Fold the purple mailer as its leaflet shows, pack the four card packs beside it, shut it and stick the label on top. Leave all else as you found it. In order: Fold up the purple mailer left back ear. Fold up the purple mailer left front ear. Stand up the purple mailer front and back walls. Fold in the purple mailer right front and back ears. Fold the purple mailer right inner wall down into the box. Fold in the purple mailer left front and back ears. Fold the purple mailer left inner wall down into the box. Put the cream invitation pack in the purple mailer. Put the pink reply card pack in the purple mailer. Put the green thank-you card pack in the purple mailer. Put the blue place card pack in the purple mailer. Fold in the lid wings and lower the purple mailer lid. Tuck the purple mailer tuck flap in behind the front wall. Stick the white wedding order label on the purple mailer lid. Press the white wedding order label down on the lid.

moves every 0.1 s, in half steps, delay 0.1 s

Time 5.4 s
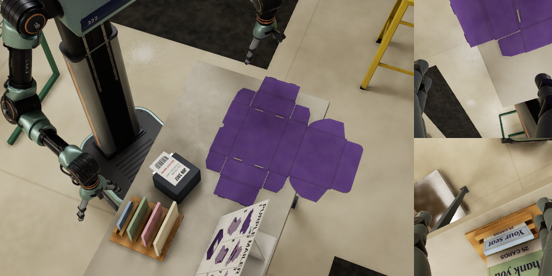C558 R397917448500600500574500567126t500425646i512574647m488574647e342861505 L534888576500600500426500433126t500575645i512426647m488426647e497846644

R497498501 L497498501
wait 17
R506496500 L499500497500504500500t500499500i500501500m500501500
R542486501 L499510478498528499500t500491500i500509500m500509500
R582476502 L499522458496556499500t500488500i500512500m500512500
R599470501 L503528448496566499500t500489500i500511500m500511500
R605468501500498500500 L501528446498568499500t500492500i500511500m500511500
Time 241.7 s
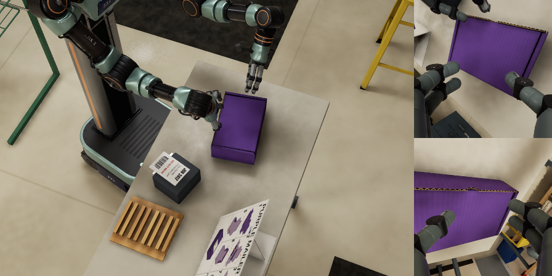C558 R493901522525586545491456589061t500457646i512535647m488536647e415869541 L521889539473583451497550586056t500537646i512464646m488464647e478868615

R499490502t500511500i500488500m500488500
Rt500512500i500495500m500494500
Rt500513500i500495500m500494500
Rt500502499i500498500m500497499
Rt500504498i500493499m500493498
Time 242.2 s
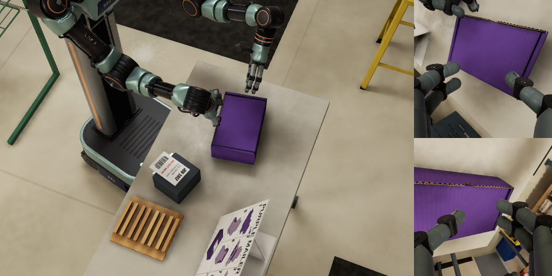C558 R493899522525586544491457590034t500473646i512523647m488524647e416869541 L521889539473583451497550586056t500537646i512464646m488464647e478868615

R494498498501502498500t500503500i500499500m500498500 L496498499
R461506477513518492500t500504500i500499500m500499500 L497508472503506492500
R420514448531538483500t500509498i500495498m500495499 L496518437507514485500
R396516432539548477500t500501500i500501500m500501500 L490522417510518482500
R390514432540550475500t500500501 L489522414510518484500
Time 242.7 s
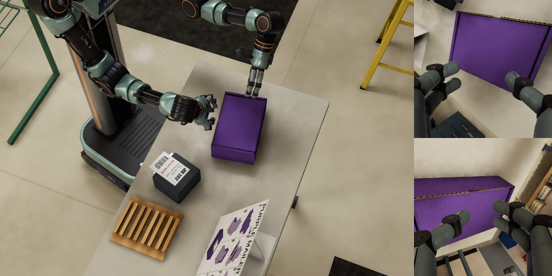C558 R483900515541576550503444583022t500479644i512518645m488518646e393877532 L521892530475586455506547588056t500537646i512464646m488464647e477862605

R391514436540550475500m500503501 L493514445506512489500
R393512441542552476500
R396512444542552476500 L503498505
R399514443540550475500
R401516442540550475500
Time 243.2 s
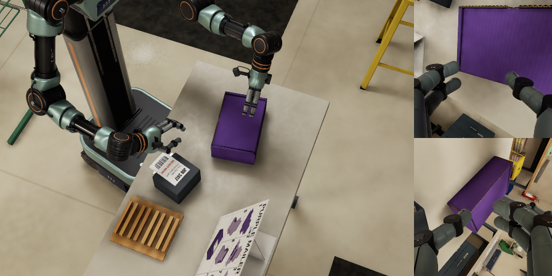C558 R455904498578545544520416550027t500477646i512521646m488521647e343870521 L520895521478589460515543589056t500537646i512464646m488464647e478857600

R406516441537550477500
R407518444537548479500
R408522446537548479500
R425536460532544481500
R463560492520530485500
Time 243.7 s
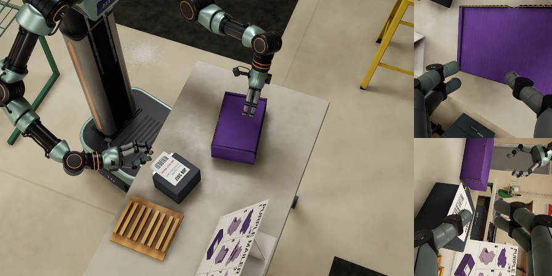C558 R430909482598516515515401509027t500477646i512521646m488521647e325860524 L520895520478589460515543589056t500537646i512464646m488464647e478857600

R497560514509516492500
R506534513
hold
hold
hold
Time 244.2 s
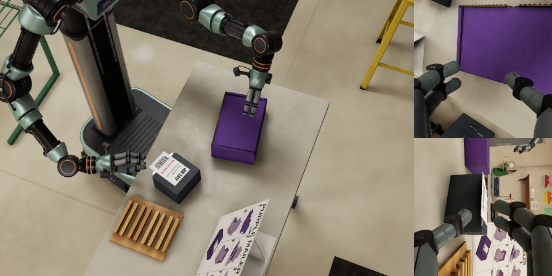C558 R428918482599510505510401501027t500477646i512521646m488521647e329866530 L520895521478589460515543589056t500537646i512464646m488464647e478857600

hold
hold
R501496504 L502498507
hold
hold
